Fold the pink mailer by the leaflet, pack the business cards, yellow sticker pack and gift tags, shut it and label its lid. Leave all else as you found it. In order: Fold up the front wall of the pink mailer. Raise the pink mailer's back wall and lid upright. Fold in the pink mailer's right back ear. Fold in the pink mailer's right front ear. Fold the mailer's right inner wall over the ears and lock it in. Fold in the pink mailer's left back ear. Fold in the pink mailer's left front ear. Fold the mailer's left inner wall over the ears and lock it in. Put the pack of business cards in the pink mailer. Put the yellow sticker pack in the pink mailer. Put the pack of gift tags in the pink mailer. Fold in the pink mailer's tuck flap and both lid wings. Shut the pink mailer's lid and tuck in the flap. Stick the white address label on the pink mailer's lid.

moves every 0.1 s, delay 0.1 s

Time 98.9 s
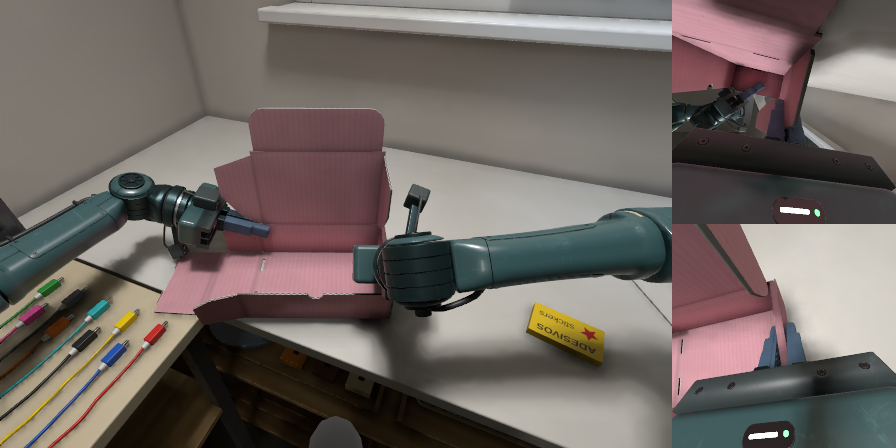C540 R522596347501569572600500499009e596548308 L473589360595530498502499600003e396570290 E500540

R502521501
hold
hold
hold
hold
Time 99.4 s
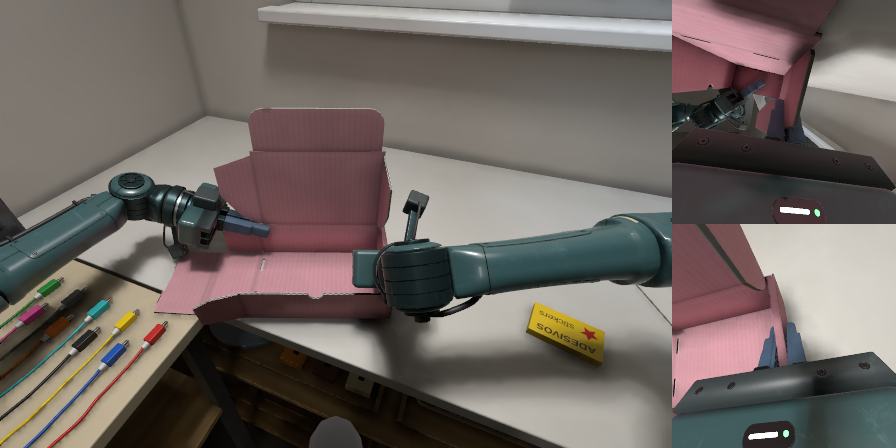C540 R522598347501569572600500499010e596549308 L473589360595530498502499600003e396570290 E500540

R502520502502500500500
R502522502503500500500
hold
hold
hold
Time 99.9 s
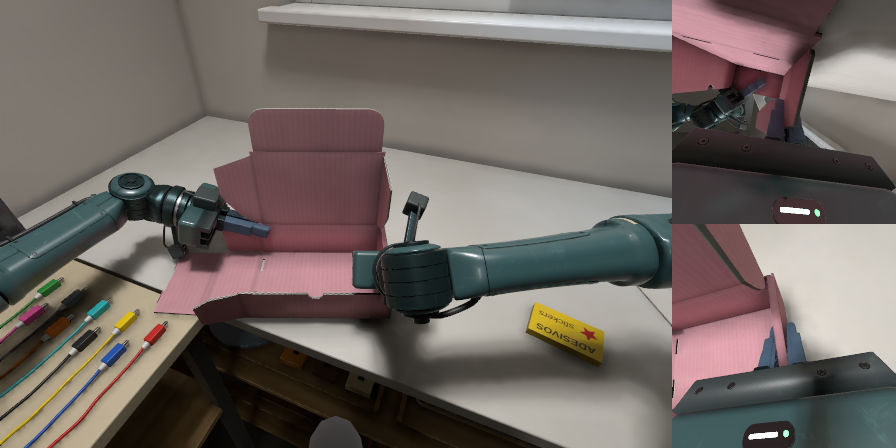C540 R522598347501569572600501498009e596550308 L473589360595530498502499600003e396570290 E500540

hold
R502521502
hold
hold
R502522502504500500500
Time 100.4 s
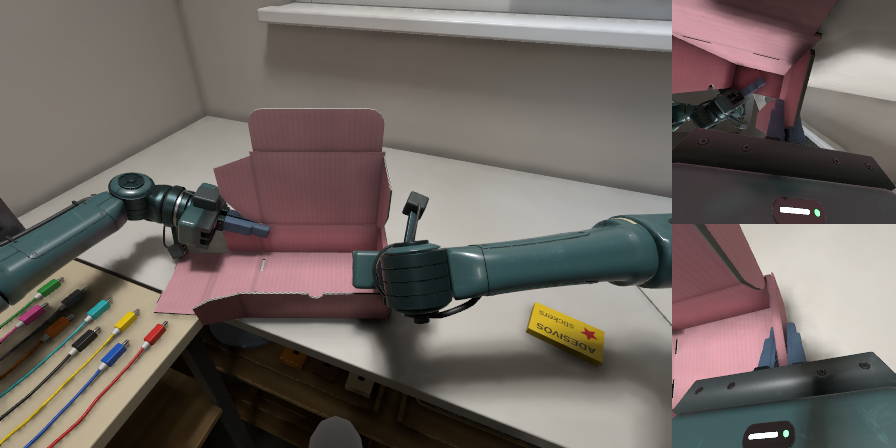C540 R522598347501569572600501498009e596550308 L473589360595530498502499600003e396570290 E500540

R502523502506500500500
hold
hold
hold
hold
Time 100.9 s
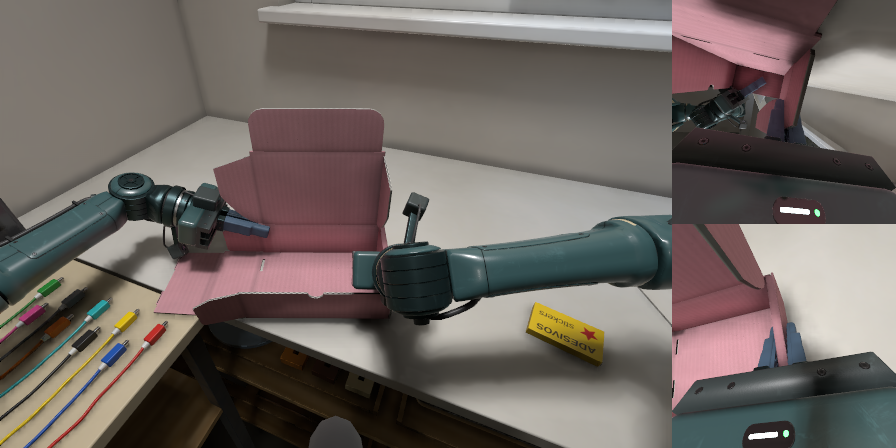C540 R522598347501569573600501498010e596550308 L473589360595530498502499600003e396570290 E500540

hold
R502523502506499499500
R502523503508499499500
hold
hold
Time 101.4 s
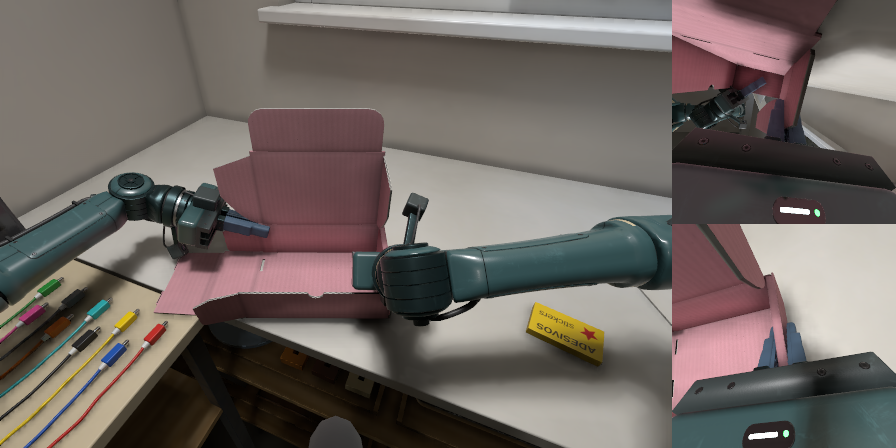C540 R522598347501568573600501498010e596550308 L473589360595530498502499600003e396570290 E500540

R503523502
L503502500
hold
hold
hold
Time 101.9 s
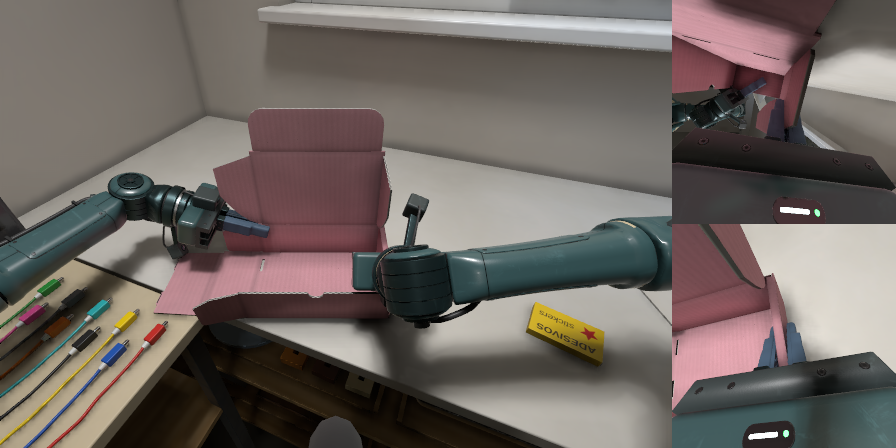C540 R522598347500567574600501499010e596550308 L473589359595530498502499600003e396570290 E500540

hold
hold
hold
L500502502500500500500
hold
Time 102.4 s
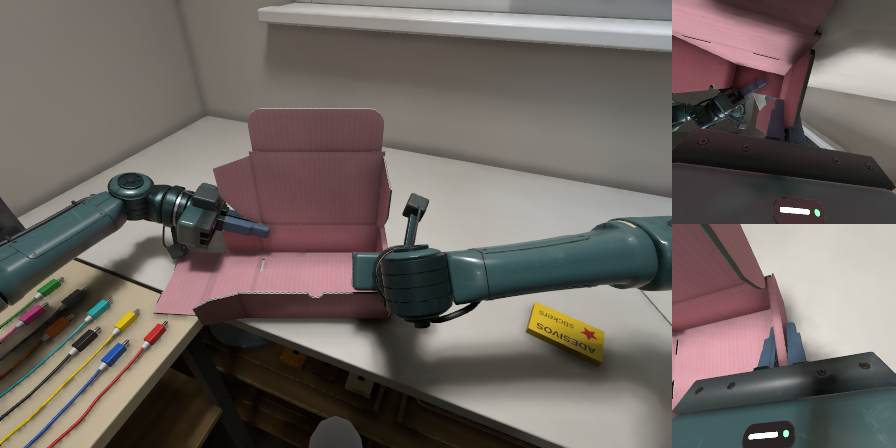C540 R522598347500567574600501499010e596550308 L473589359595530498502499600003e396570290 E500540

hold
hold
hold
hold
hold
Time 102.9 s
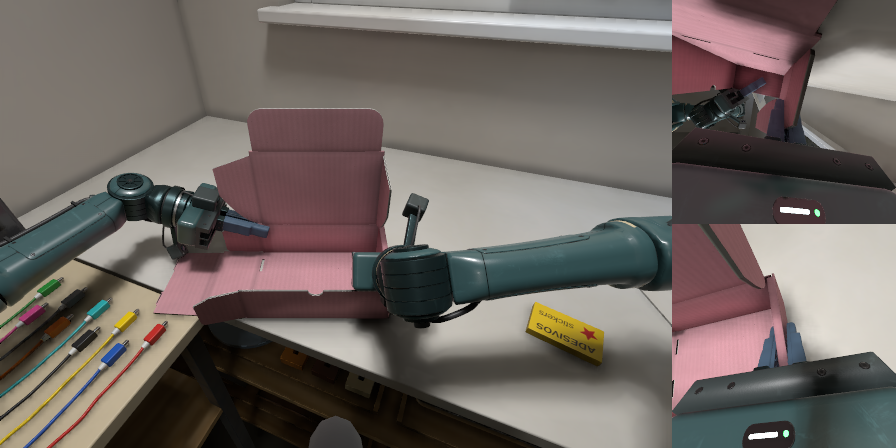C540 R522598347500567574600501499010e596550308 L473589360595530499502499600003e396570289 E500540

L500502502500500500500
R503523502506500500504 L500502502500500500540
R502518501505500500500 L500502502500500500540
R501513501503501500500 L497502501499501501540
R500508500502501500500 L483501500499502503500
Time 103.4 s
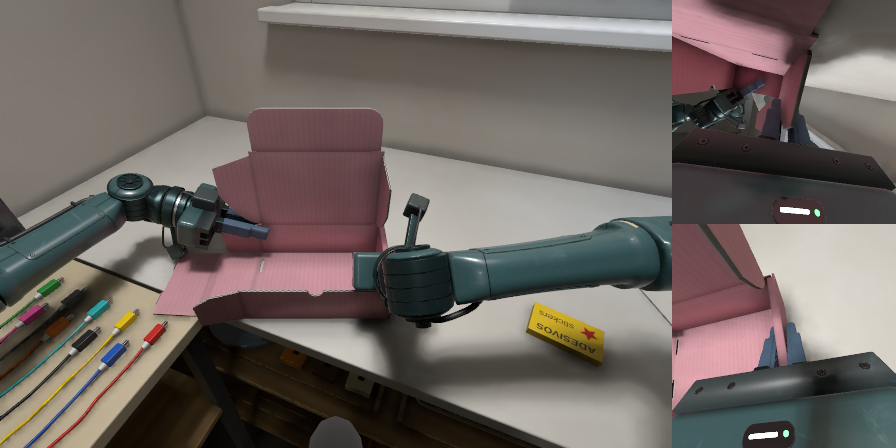C540 R522598347500567574600501499009e596550308 L473589360595530499501499600011e396570289 E500540

R499503500502501500500 L467501500499501505500
R499502500 L457502500500500506500
L455503501500499506500
R500504500500500501500 L457504506500499506500
L462506512500499506500
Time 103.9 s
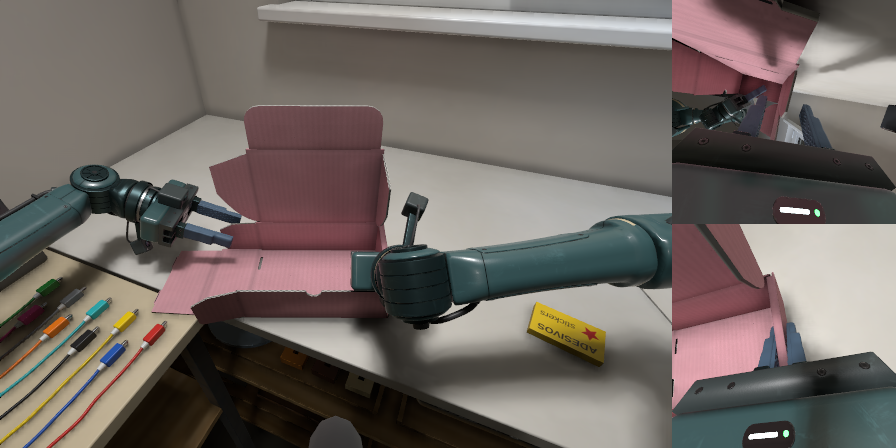C540 R521597347501567574600500499009e595549308 L459590359593537498502500600047e391566286 E500540

R501504501500500500500 L481509523500499506500
L504512531500499506500
L526513523
L537512507500500501500e513504509
L532508488500500495500
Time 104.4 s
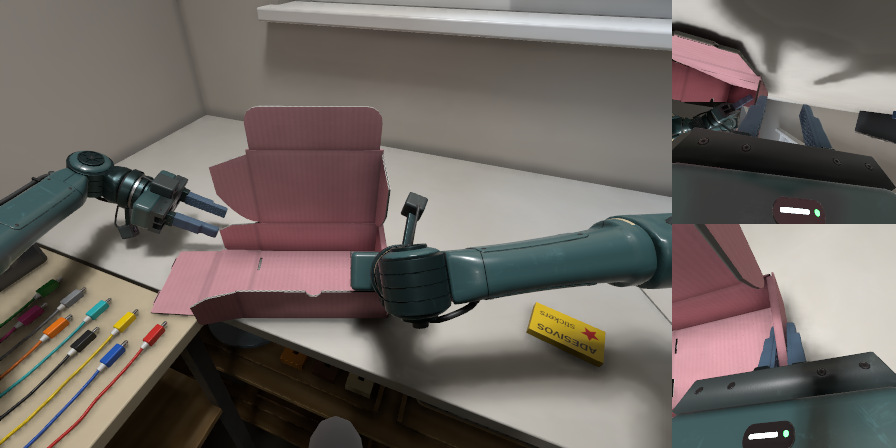C540 R521598346500568574600501499009e595549307 L451594370589546500500500600047e399564295 E500540

L521503475500499490500
L515501472500499491500
L519500477500500496497
L523500485
R501504500 L524501492500500500489
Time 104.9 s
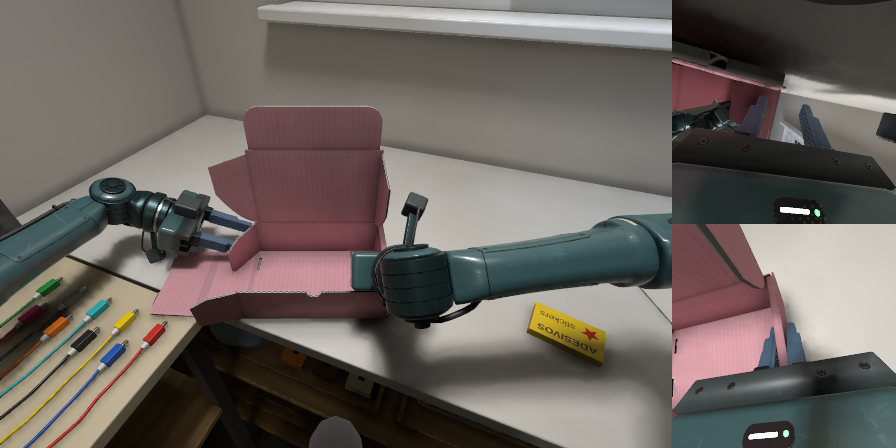C540 R521598347500567574600501500009e596549307 L464596360593537500500500600043e394570287 E500540

L524501497
L521501502500500500466
L513501502
L506501501
L502500500
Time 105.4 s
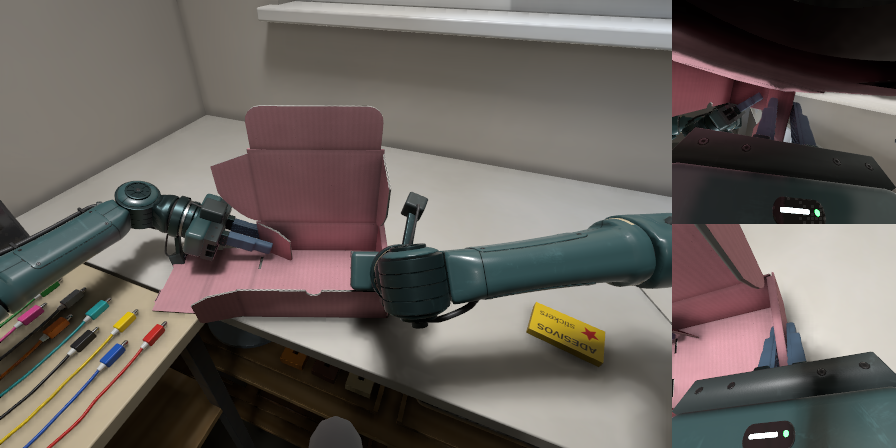C540 R521598347501568574600500498009e595549308 L474596358593537500500500600019e396571288 E500540

hold
hold
hold
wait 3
L503501499500500499510
L503501498500500499508
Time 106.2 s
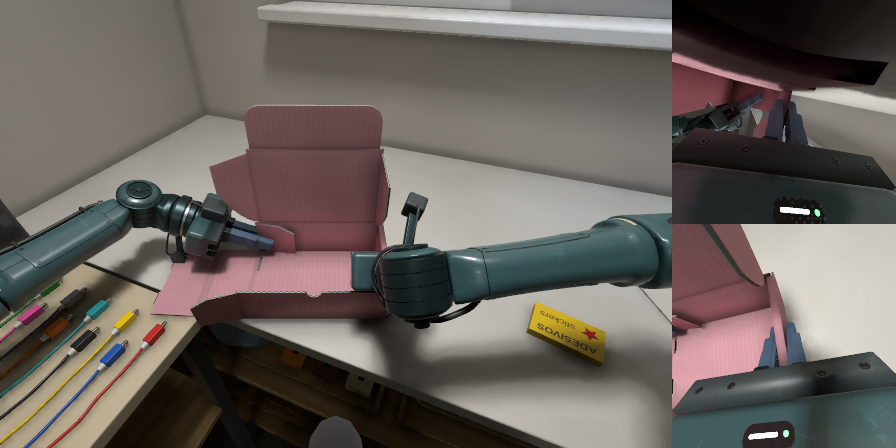C540 R521598346500568574600500500009e596549307 L474596358593538500500499600006e396571288 E500540

L503500496499499500517
L496500496499499500500
L491501495500500500509
L488501496
L487500497500500500510
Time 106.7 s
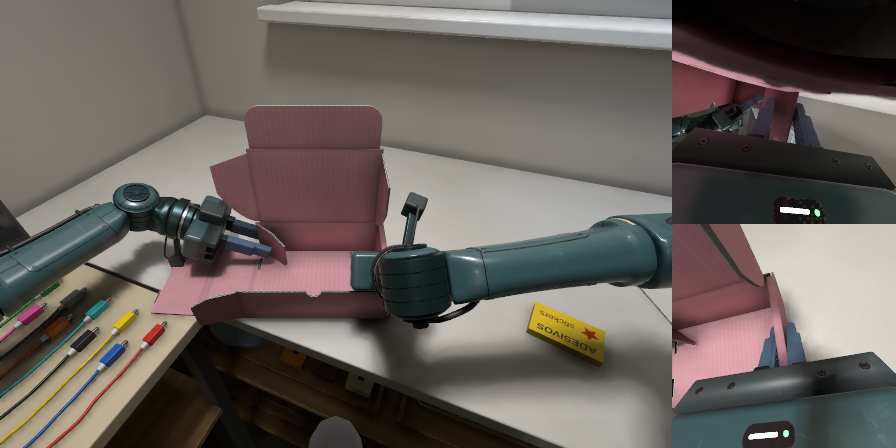C540 R521598346501568574600500499009e595549308 L473596356593537500500500600028e394572287 E500540

L485500501e495495498
L483500503500500500510
L474496492500500502500
L465493477500500504500
L463490467500500505500
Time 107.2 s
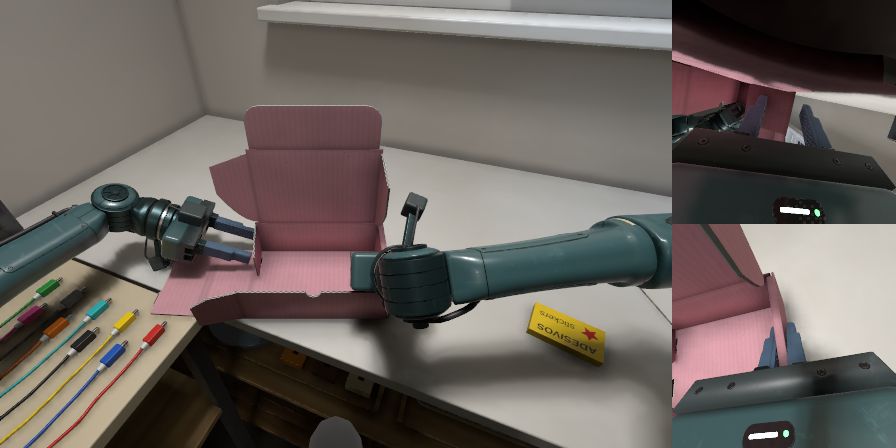C540 R521598346500568573600500499009e595549307 L464596355592538500500500600047e390569283 E500540

L466490464500500505500
L469490461499500505500
L473491459499500505500
L482494455500501506500
L491498452500501506500
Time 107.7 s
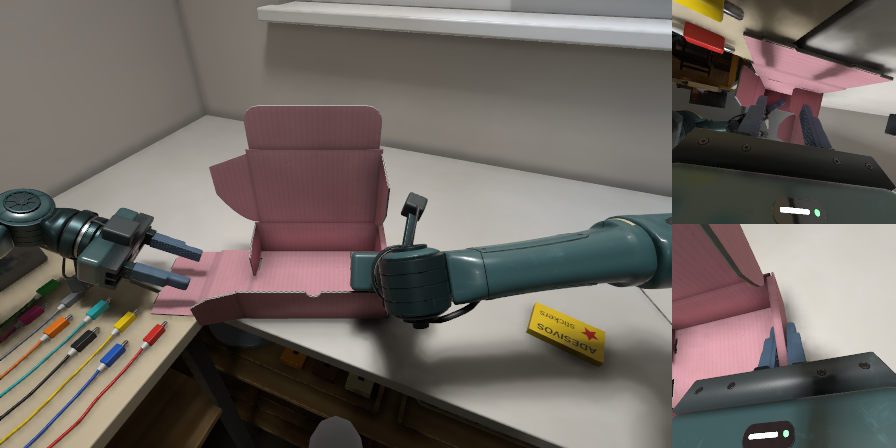C540 R521598346500568574600500499009e595549308 L447590335588547501499500600047e375559264 E500540

L498499450500501505500
R501504501 L501500450500500504500
L508503454500500504500
L517508460499501504500
L530514475499501503500
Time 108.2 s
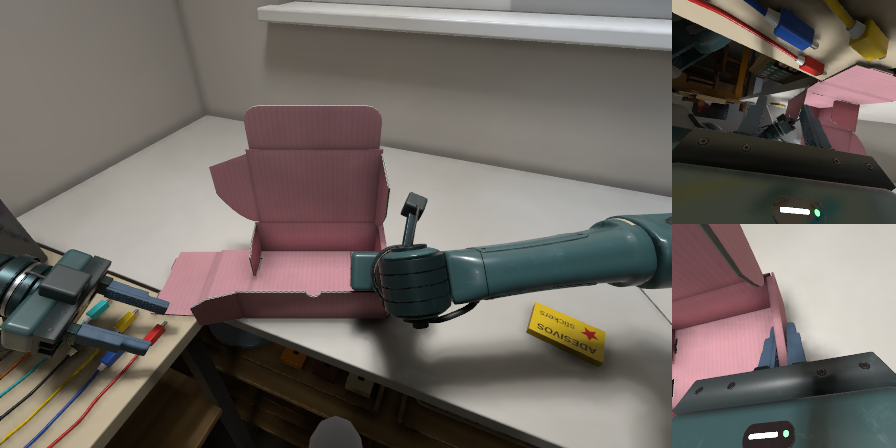C540 R521598347500568574600500499009e595549308 L445590312584554501499499600047e368543243 E500540

L537518490
L527513498
L510504500
hold
L500500501
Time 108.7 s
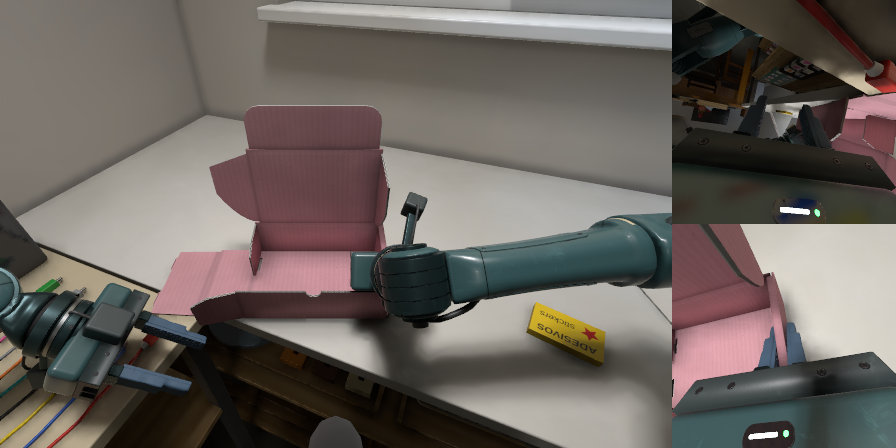C540 R521598346500568573600500499009e595549308 L459596303582557500500500600047e369546246 E500540

L500501504
L499501521
L498501539e507521526
L499501544500499500500
L502501538
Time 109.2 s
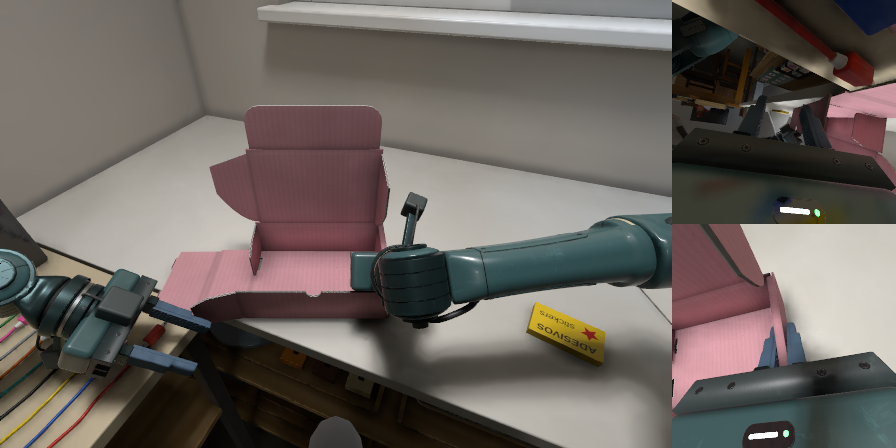C540 R521598346500568573600500499009e595549308 L459597311582557500500500600047e370551251 E500540

L512501532
L522500528500500500497
L529500518
L531500508500499500486
L530500500
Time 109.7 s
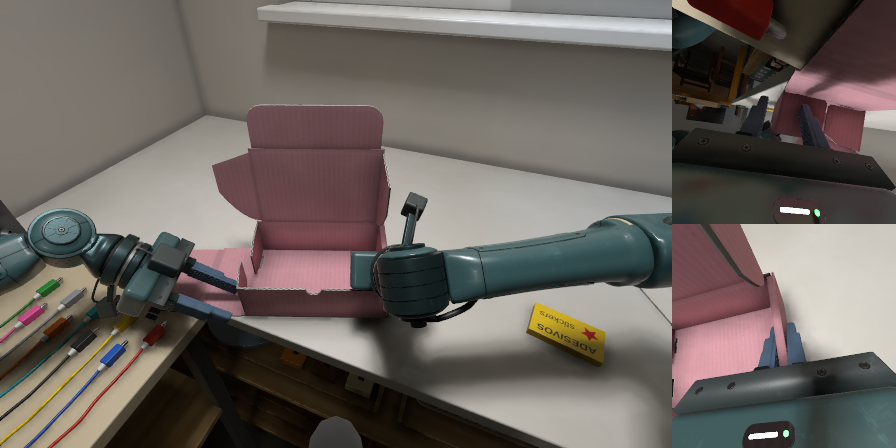C540 R521598347502568573600500497009e595549308 L466597327582557500500500600044e377561266 E500540

L526500494501500500465
L517500493
L509500494
hold
hold
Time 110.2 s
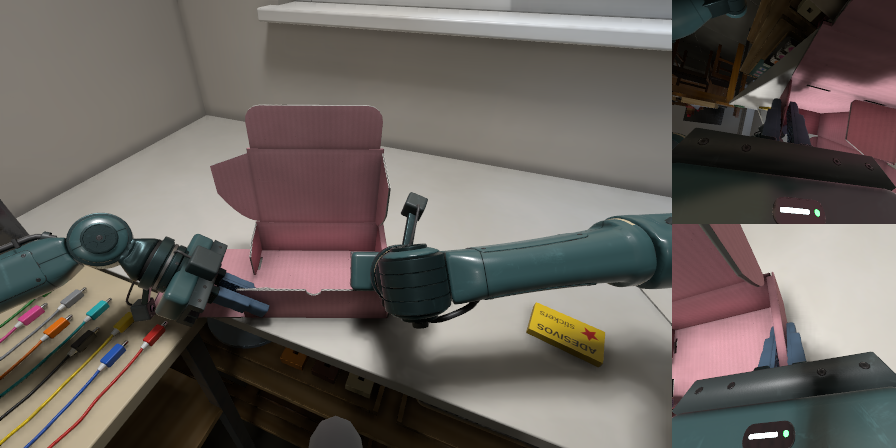C540 R521598347501568574600501499009e595549308 L477597325582558501499499600009e380564271 E500540

L501500497499501499500
hold
hold
hold
hold
L501500499499502499510
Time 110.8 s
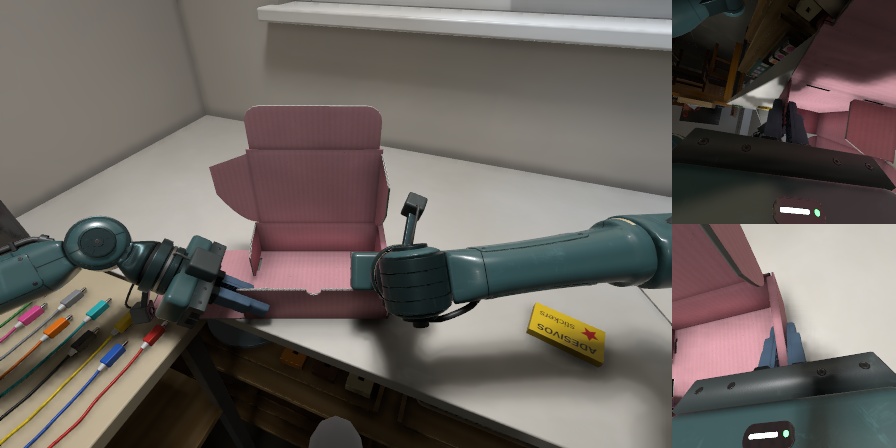C540 R521598346500568573600501499009e595549307 L477597325582558502498499600007e379564270 E500540

L502500501
L501500504499502500521
L495500507
L489500507500500500511
L484501506
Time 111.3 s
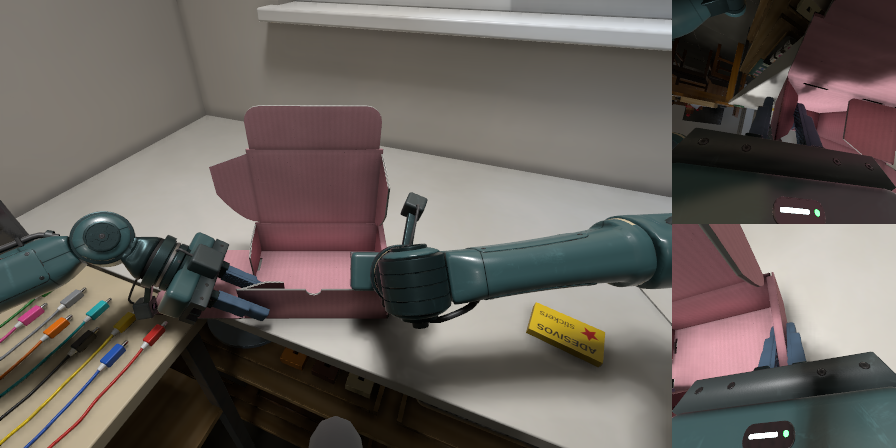C540 R521598346500568573600500499009e595549308 L477597326582558501499500600031e380564271 E500540

L482501505
L480501503
L477499501500501500463
L468494504e491488489
L461490507502502501500e491486489
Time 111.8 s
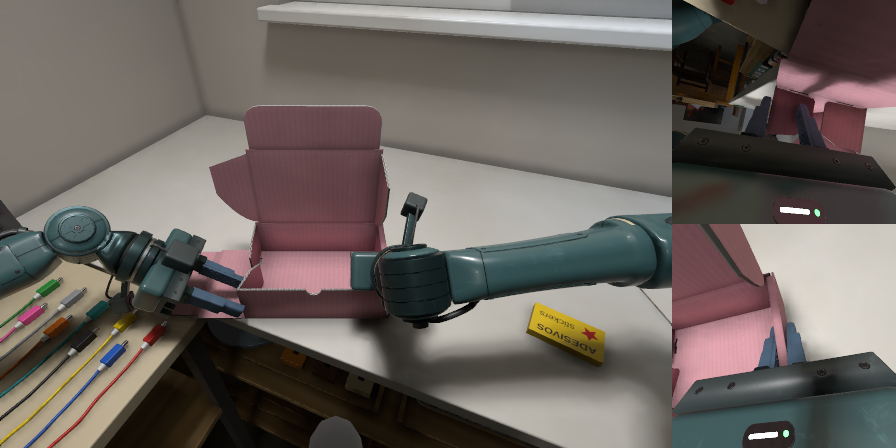C540 R521598347501568574600500499009e595549308 L467596328582557501500500600032e377562267 E500540

L467490507507507502500e495490494
L478494506511511502500
L484497506512513503500
L485497505512513503500
L484496505513513504500
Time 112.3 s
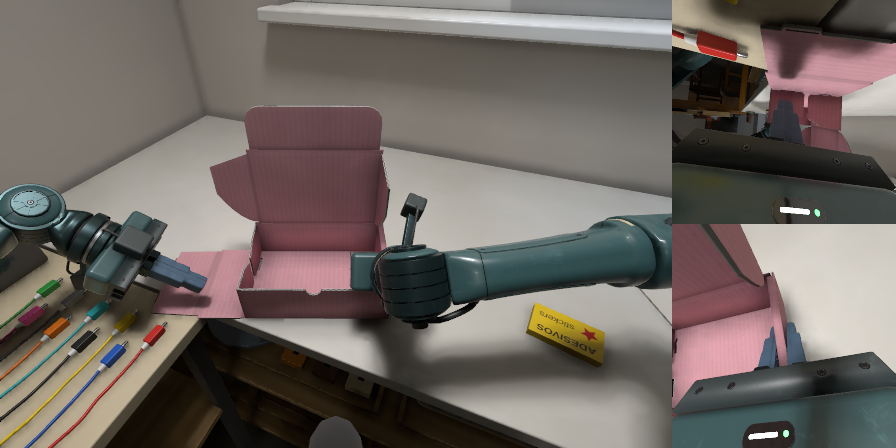C540 R521598347500568574600500499009e595549308 L452593331580560497513486598000e375558265 E500540

L484497505513513504500
L485497506513513503500
L484497506513513503500
L484496505513513503500
L484496505513513503500
